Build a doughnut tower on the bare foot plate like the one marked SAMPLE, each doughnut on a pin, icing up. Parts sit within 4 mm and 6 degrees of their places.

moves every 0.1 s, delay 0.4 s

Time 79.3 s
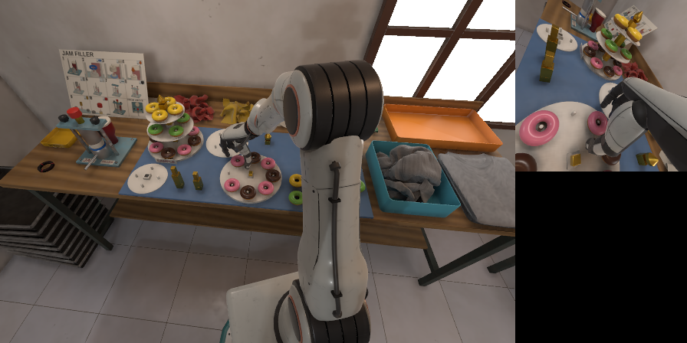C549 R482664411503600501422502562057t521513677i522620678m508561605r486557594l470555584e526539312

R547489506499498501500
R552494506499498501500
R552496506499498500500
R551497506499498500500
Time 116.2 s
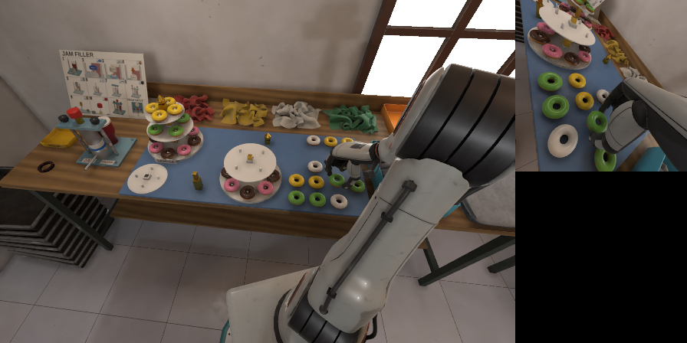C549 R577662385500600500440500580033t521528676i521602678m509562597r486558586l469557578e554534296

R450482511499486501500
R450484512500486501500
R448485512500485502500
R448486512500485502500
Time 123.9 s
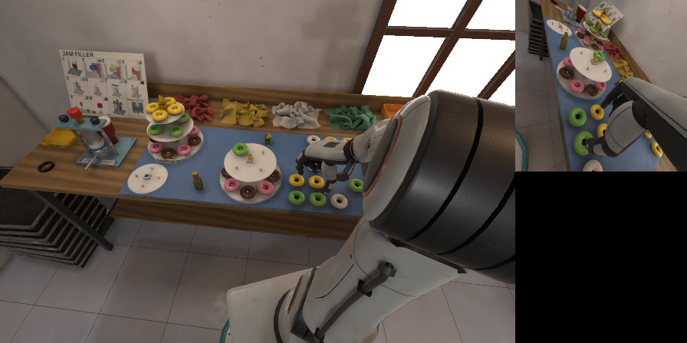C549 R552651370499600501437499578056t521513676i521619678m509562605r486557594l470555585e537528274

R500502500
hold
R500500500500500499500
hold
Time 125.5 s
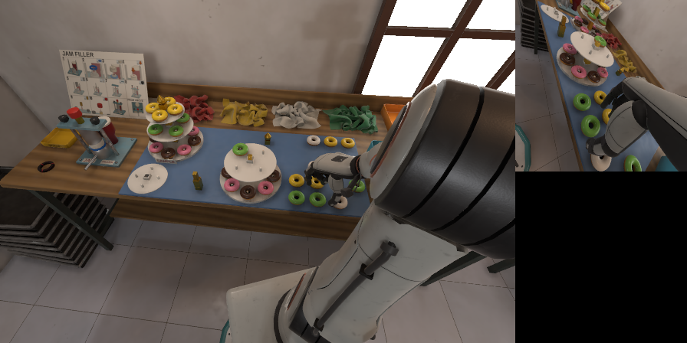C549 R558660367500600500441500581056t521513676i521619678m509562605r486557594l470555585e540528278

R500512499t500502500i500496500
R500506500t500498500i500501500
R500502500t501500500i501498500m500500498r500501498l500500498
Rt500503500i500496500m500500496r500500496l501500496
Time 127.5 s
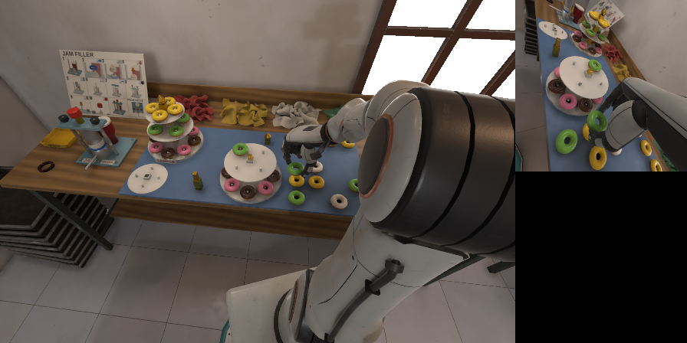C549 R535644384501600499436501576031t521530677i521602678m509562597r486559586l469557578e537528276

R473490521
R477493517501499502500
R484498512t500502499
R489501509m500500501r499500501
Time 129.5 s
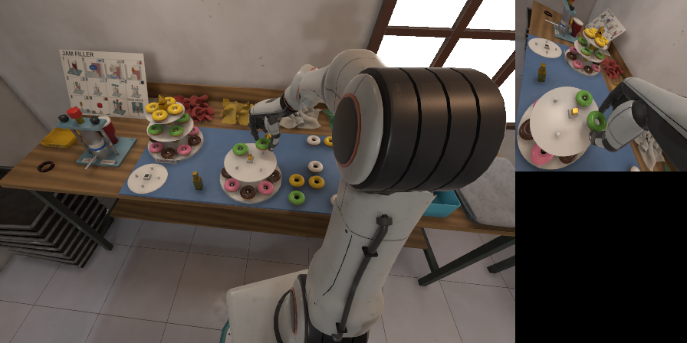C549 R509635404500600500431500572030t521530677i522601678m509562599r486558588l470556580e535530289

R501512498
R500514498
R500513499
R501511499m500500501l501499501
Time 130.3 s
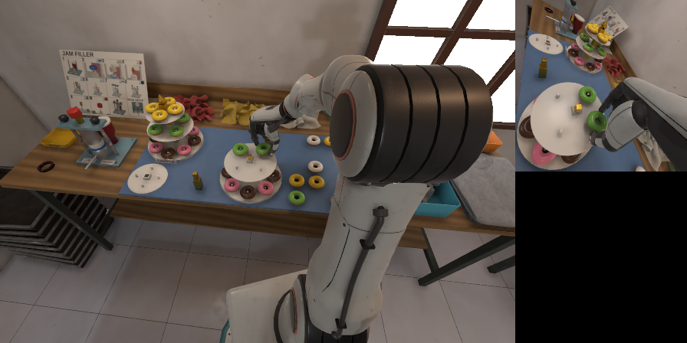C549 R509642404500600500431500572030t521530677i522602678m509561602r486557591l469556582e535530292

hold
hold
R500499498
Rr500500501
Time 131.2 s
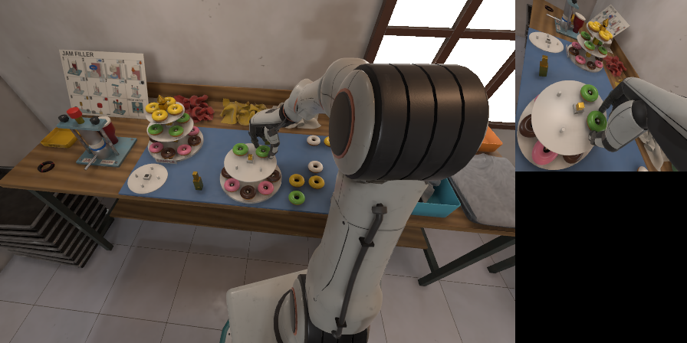C549 R509644403500600500431500572031t521530677i522602678m509561603r486557592l470555583e535531292

Rt500501500i500499500
Rt500499500i500501500
Rt500498500i500501500
Rt500497500i500502500
Rt500497500i500503500
Rt500495500i500506500
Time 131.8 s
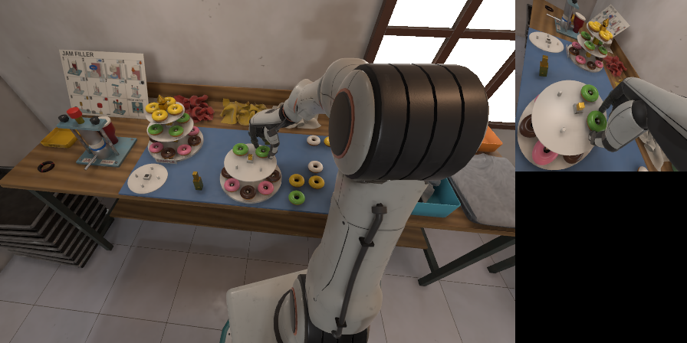C549 R508644403500600500431500572031t521530677i522602679m509561603r486557592l470555583e535531292

Rt500491500i500510500m500500501r500500501l500500501
Rt501487500i500513500m500500502
hold
Rt500495499
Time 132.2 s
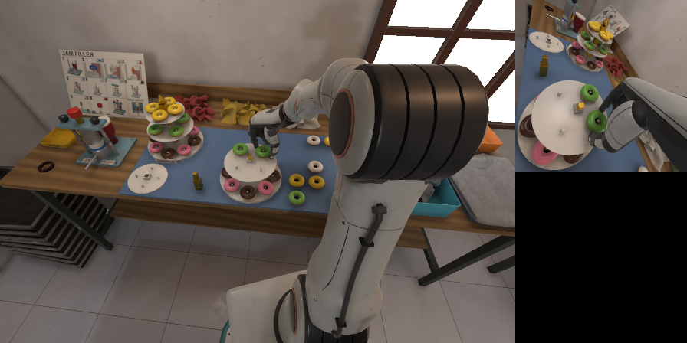C549 R508644403500600500431500572037t521525677i522607679m509561603r486557592l470555583e535531293

hold
R500498499
R500491499
R502483499
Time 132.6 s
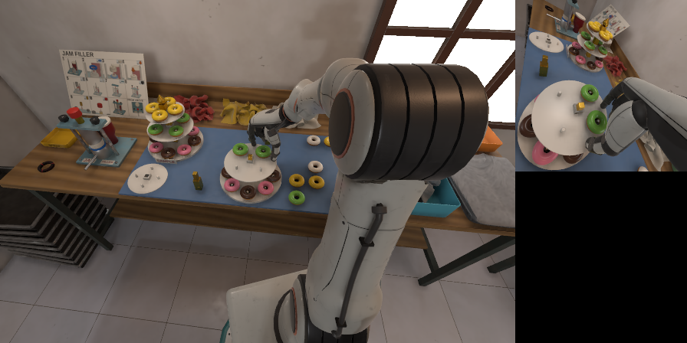C549 R508644403500600500431500572056t522513677i522619679m509561605r486557593l470555584e535531293

R512476497
R524475494
R538483491
R548495488
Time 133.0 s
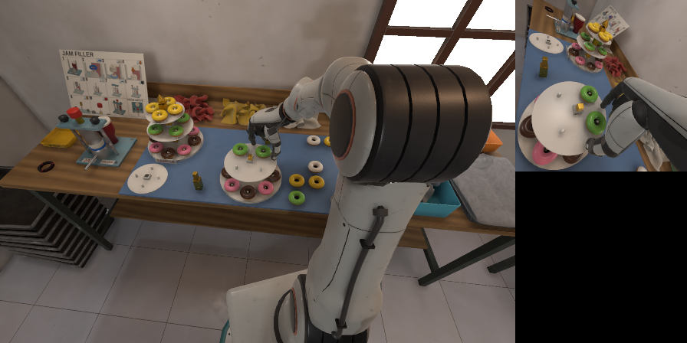C549 R509640403500600500431499572056t521513676i522619679m509561605r486557593l470555584e535530291

R553505487
R554509487
R553511487
R552513487
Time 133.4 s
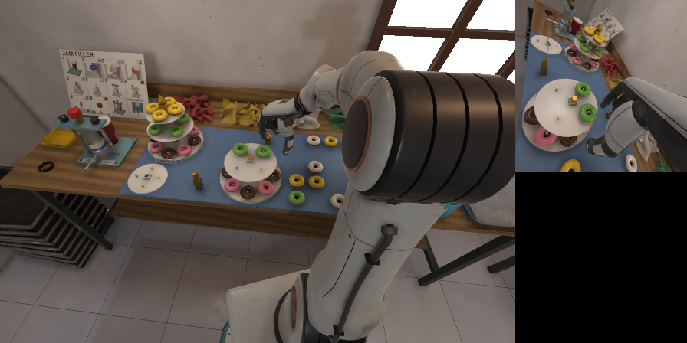C549 R521634400500600501431499572056t521513676i522620679m509561605r486557593l470555584e536529286

R551514487
R552515487
R552516487
R550517488
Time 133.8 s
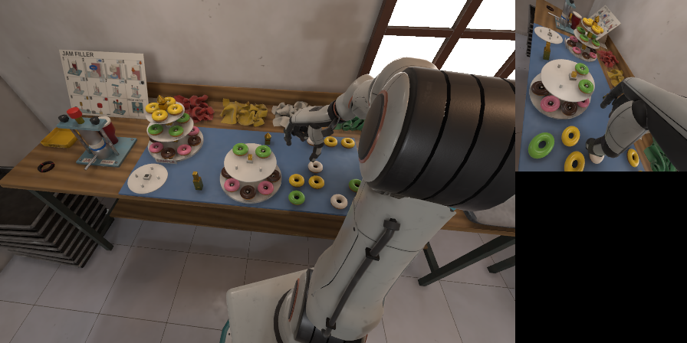C549 R544637395499600501431499572056t521513676i522620679m509561605r486557593l470555584e540529286

R550518488
R550519487
R549520487
R544521488
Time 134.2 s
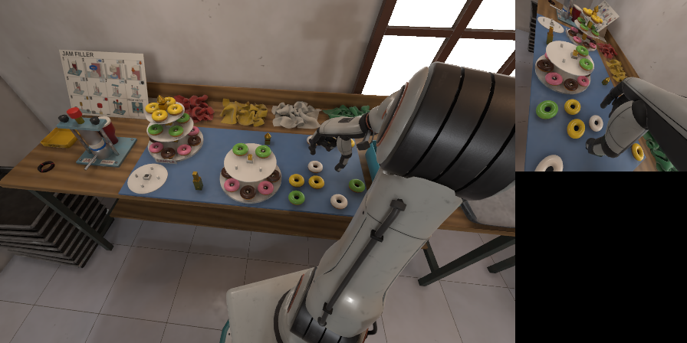C549 R566644390499600501431499572056t521513676i522620679m509561605r486557593l470555584e546531290

R536520491
R525516494
R514511496
R505506498
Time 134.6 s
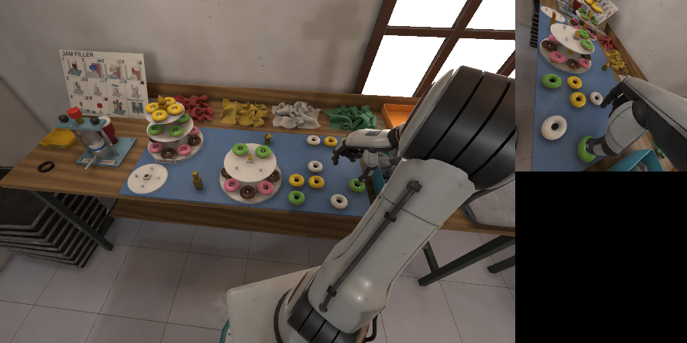C549 R590654384499600500431499572056t521513676i522620679m509561605r486557593l470555584e560536298

hold
hold
hold
hold
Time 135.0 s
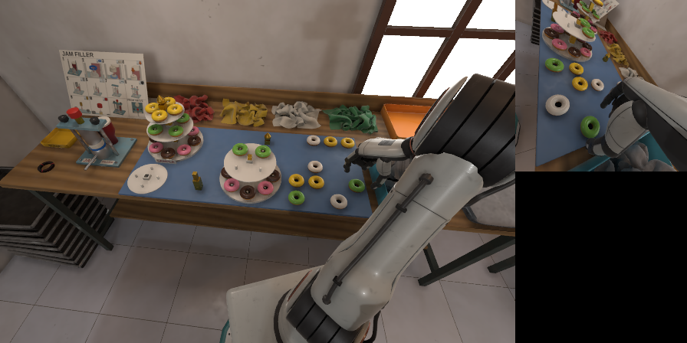C549 R597659382499600500431499572056t521513676i522620679m509561605r486557593l470555584e564539300

hold
hold
R499500500
R498500500
hold
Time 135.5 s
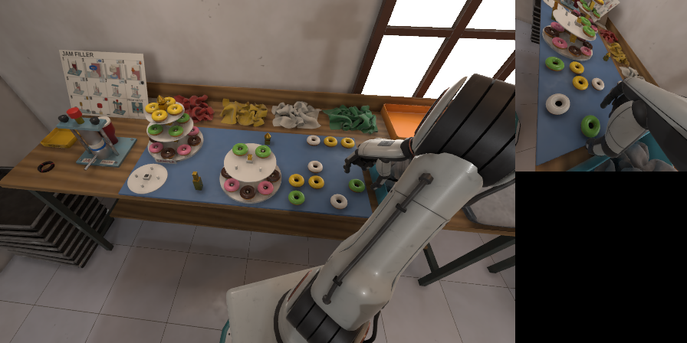C549 R597659382500600500431500572056t521513676i522620679m509561605r486557593l470555584e564539300

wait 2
R500507499t500508500i500496499
R500515499t500513500i500491499
R500519499t500513501i500489500
R500516500t500510500i500488500
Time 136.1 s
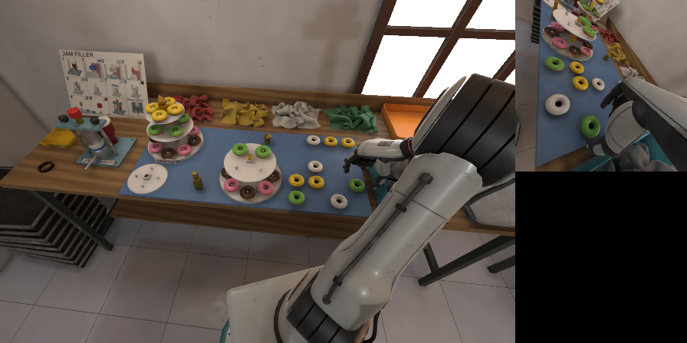C549 R597660382500600500431500572056t521513676i522620679m509561605r486557593l470555584e564539300

R500511499t501500500i500498500
R499506499t500502500i500497500m500500497r500501497l501501497
Rt500503500i500497500m500500496r500500496
R499500500m500500495r500500496l501501496
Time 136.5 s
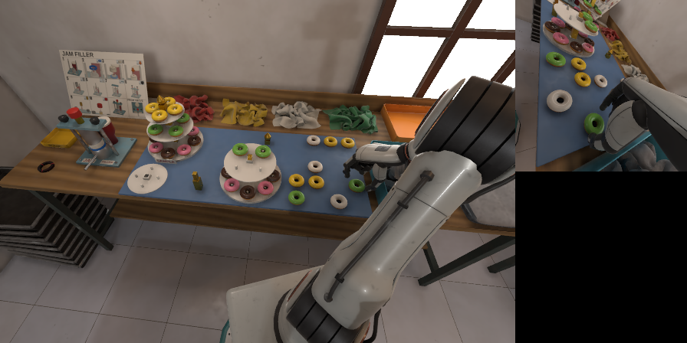C549 R597667382499600500431500572035t521527677i522607678m509561605r486557593l470555584e567541303

Rt500504499i500496499m500500496r500501496l500501497
Rt500504499m500501497
Rm500501498l500500499
R500498499i500497500
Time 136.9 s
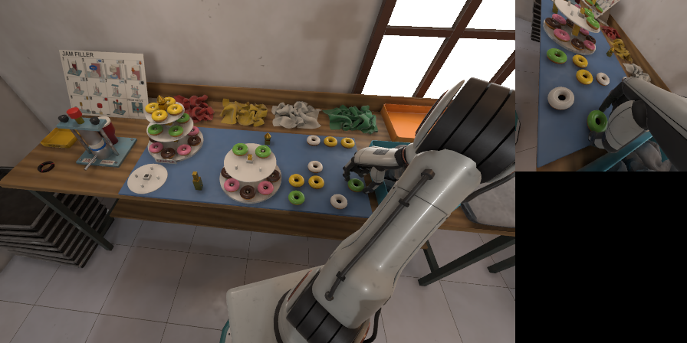C549 R597669382500600500431500572033t522529677i522604678m509561601r486557589l470556581e568542304

R500492499m500500499
R498484500l501500499
R489474500500498500500
R479469500500496500500
R466471499500493499500
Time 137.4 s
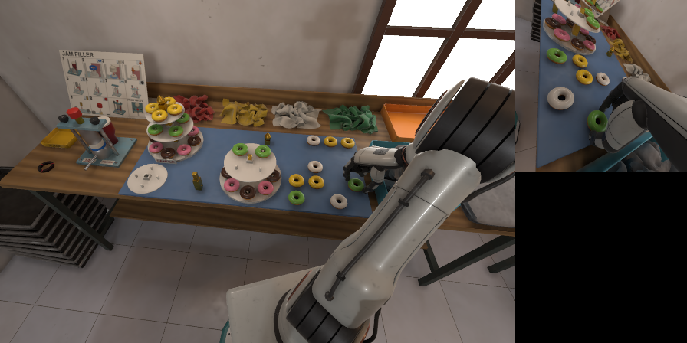C549 R597669382500600500431500572032t521530676i521604678m509562598r486558587l470557579e568542304

R455476499500491500500
R451480500500490500500
R450481500499489501500
R450482499499488501500
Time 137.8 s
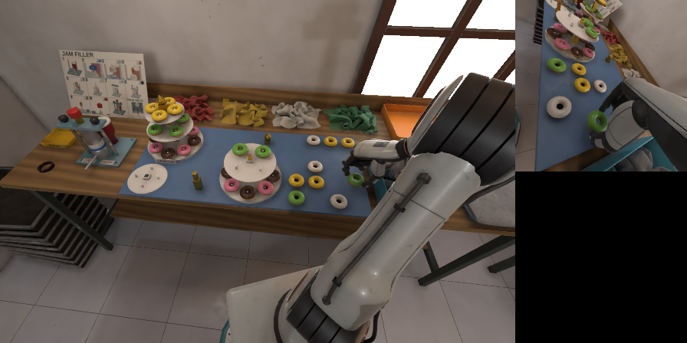C549 R593659382500600500429500570032t521530676i521603678m509562597r486558587l470557578e562538300

R449483500500488501500
R448484500500488502500
R449485499500487502500
R449485500500487501500
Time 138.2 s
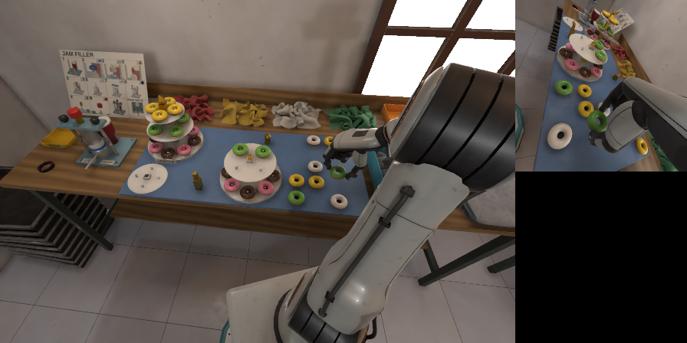C549 R573649382501600500419501559031t521530676i521603678m509562597r486558587l470557578e552533294

R450486500499488501500
R448486500499488502500t500503500i501497500r499501499
R449487500500489502500
R451489500500491501500
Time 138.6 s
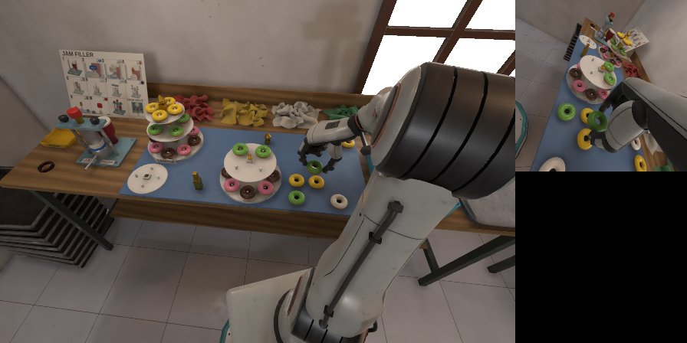C549 R550642382501600500410501543031t521530676i521603678m509562597r486558587l470557578e544530290

R455491499500492501500t500503500i500496500
R461494499500493502500
R468496500500495502500t500504499i500496499
R476499500t500503499i500497499
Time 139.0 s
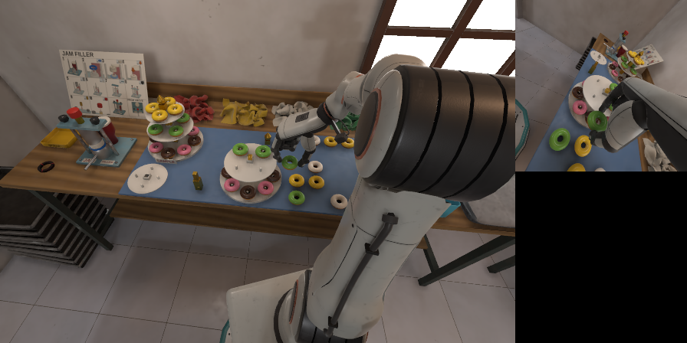C549 R526636382501600500403501524031t521531676i522603678m509562597r486559586l470557578e538529288

R484501500t500502500m500500501r500500501l500500501
R492503500t500503500m500500502r500499502
R496503500t500504500m500500501
Rr500500499
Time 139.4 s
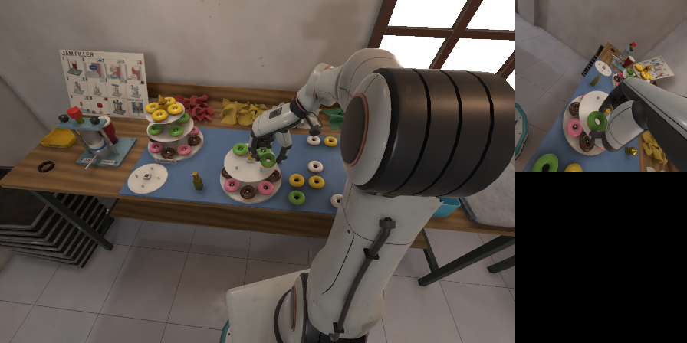C549 R509634382501600500401501515030t521531676i522602678m509562597r486559586l470557578e536529288

Rt500503500r500501499
Rt500502500i500498500
Rm500500501r500500501l501499501
Rt500501500m500500502r500499502l501499502
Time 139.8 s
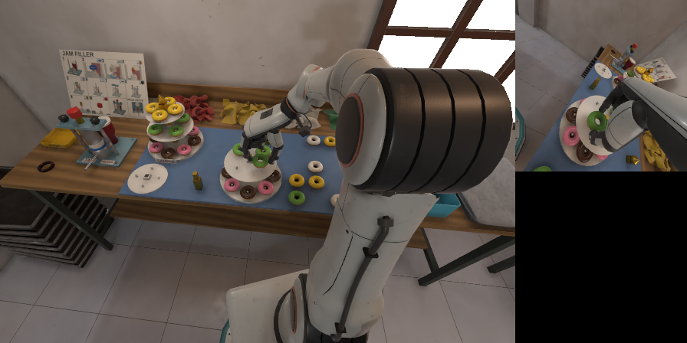C549 R506635382500600499401501515030t521531677i521602678m509562598r486558588l469557579e535530289

Ri500499500r500499503
Rm500500502l500500502
R501499499m500500502r500500502
hold
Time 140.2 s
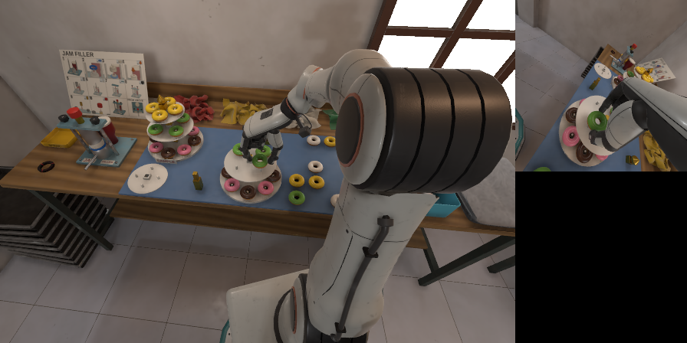C549 R506635382500600500401500515030t521531677i521602678m509562599r486558587l470556579e535530289

R501500499m500500502r500500501l501500501
hold
Rr500500501
R501502499
R502507498t500501500
R502511497
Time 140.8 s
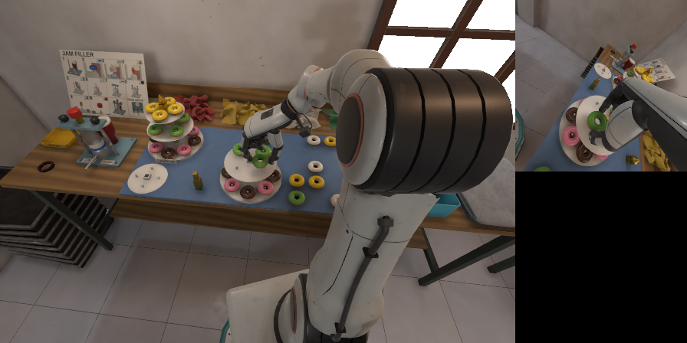C549 R506635382500600500401500515030t521531677i521603678m509562602r486558591l469556582e535530289

R501513498
R501512499
R500511499
R500508499
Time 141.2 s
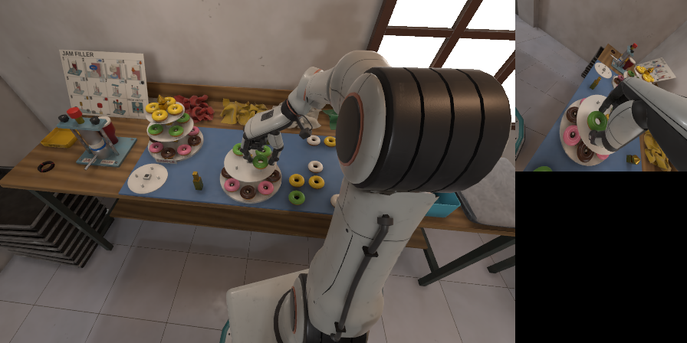C549 R506637382500600500401500515030t521531677i521603678m509562603r486558592l470556583e536530289

R500505499l500500501
R501502499
hold
hold
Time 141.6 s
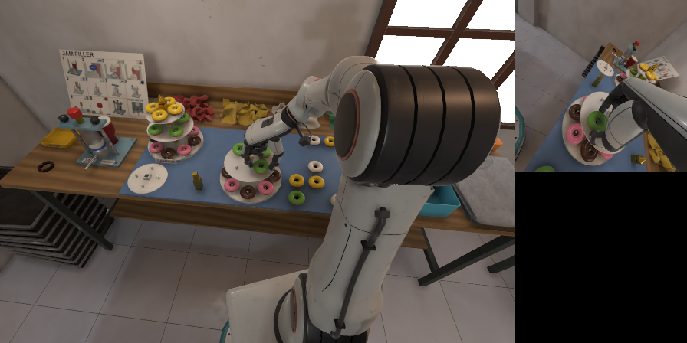C549 R506642382500600500401500515031t521530677i521603678m509562603r486558592l470556583e536530291

hold
Rt500501500i500499500
Rt500501500i500499500
Rt500499500i500501500
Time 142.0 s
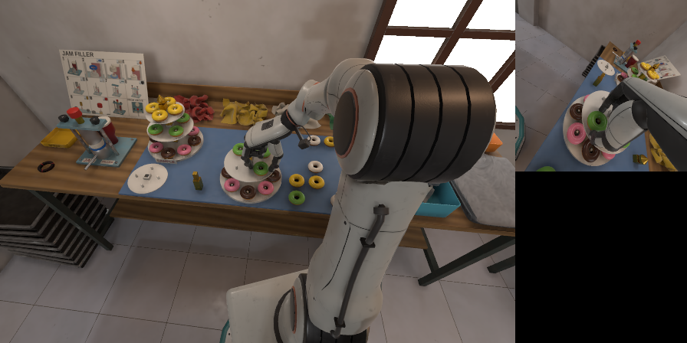C549 R506644382500600500401500515031t521530677i521603678m509562603r486558592l470556583e536530292

Rt500498500i500502500
Rt500497500i500503500
Rt500497500i500503500
Rt500492500i500507500m500500501r500500501
Rt500488500i500512500m500500502l500500501
Rt500488500i500512500r500500501
Rr500500501
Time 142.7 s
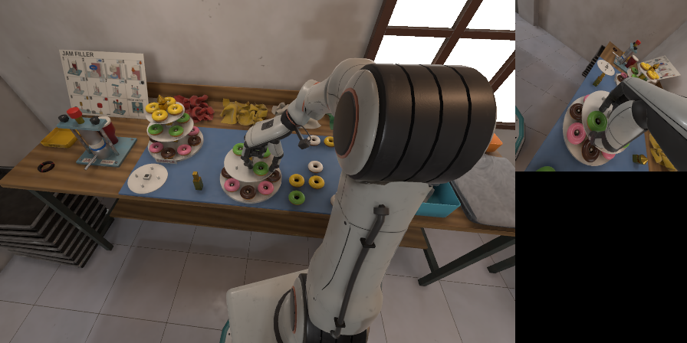C549 R506644382500600500401500515035t521528677i521606678m509562603r486558592l470556583e536530292

hold
hold
R500496499
R500490500m499500501
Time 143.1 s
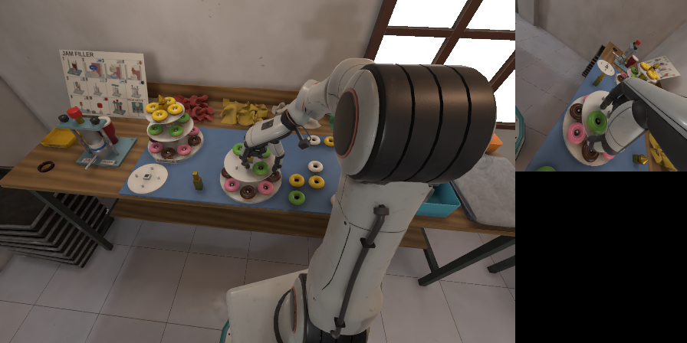C549 R506644382500600500401500515054t521515677i521619678m509562605r486558593l469556584e536530292

R503480499
R507470497500502500500
R517471492500504500500
R533484486500505500500
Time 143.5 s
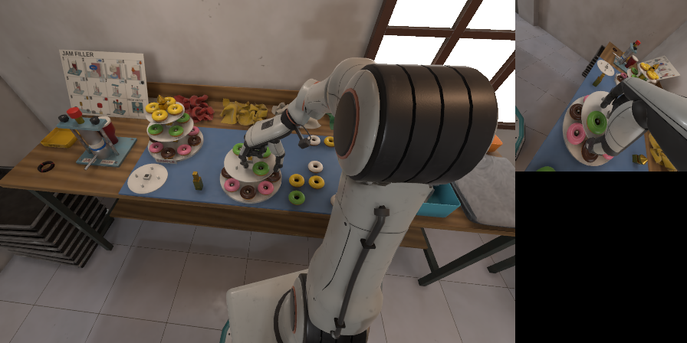C549 R506643381500600500401500515056t521514677i521620678m509562605r486558593l469556584e536530292

R542501483500507500500
R544514482499508500500
R540524483499508499500
R535532485499508499500
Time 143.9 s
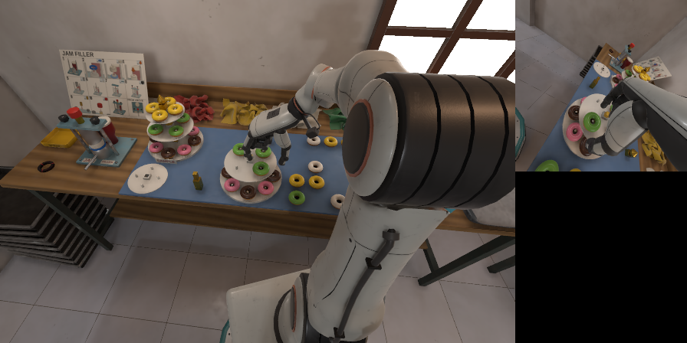C549 R512632380500600501402500519057t521513677i521620678m508562606r486558593l469556584e536529285

R530537487499508499500
R524541489499507499500
R515537492500505499500
R508530495500503498500
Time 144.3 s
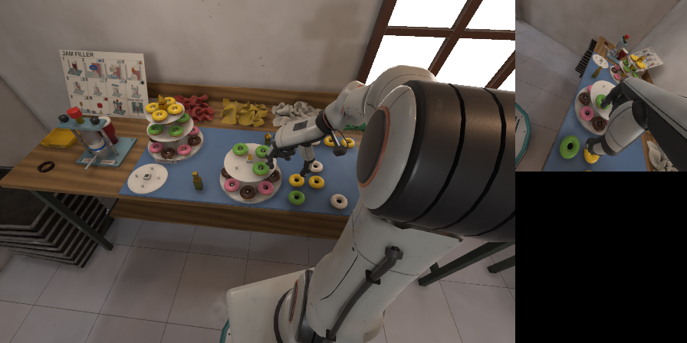C549 R529639373499600501405499531057t521513677i521620678m508562606r486558593l469556584e537528279

R504520497
R501511499
R500504500
hold
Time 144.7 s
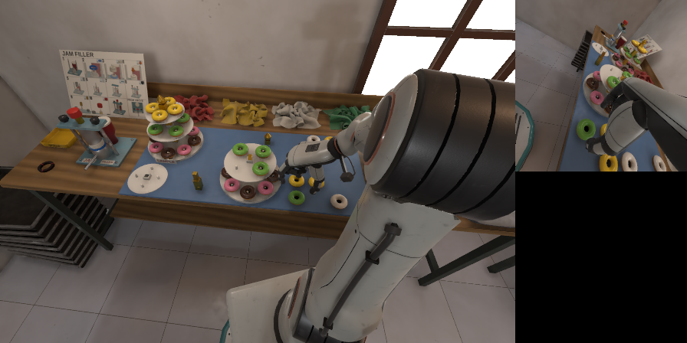C549 R539657369499600500408500540057t521513677i521620678m508562606r486558593l469556584e541529286

R500500499
hold
hold
R500508499t500504500i500496500
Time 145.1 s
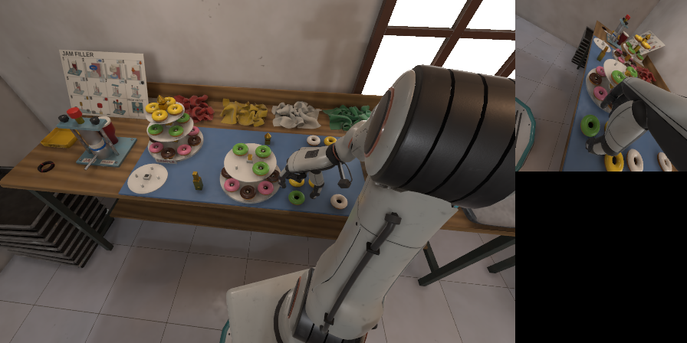C549 R539660369500600500408500540057t521513677i521620678m508562606r486558593l469556584e542530287

R500516499t500509500i500490500
R500518499t500510500i500489500
R500516499t500510500i500489500
R500511499t500510500i500494500
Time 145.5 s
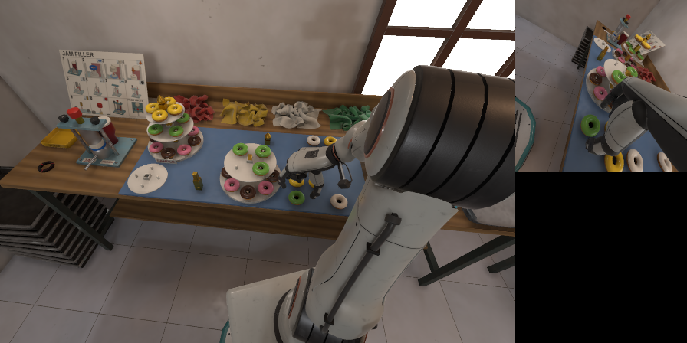C549 R539660369501600500408500540056t521513677i521620678m508562606r486558593l469556584e542530287

R500506500t500503500i500494500
R500502500t500503499
Rt500503499i500494499m500500499r500500499l501500499
Rt500504499i500494499m500500496r500500497l501500497
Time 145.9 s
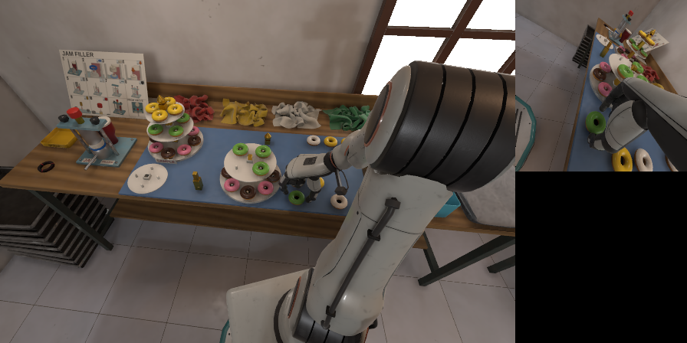C549 R539668368500600500408500540038t521525677i521607678m508562606r486558593l469556584e544531292

Rm501500495r500500496l501500496
Rm501500495r500500496l500500496
R501498499t501504500i500497500m500500496r500501496l500501497
R500492500
R500483500500501500500
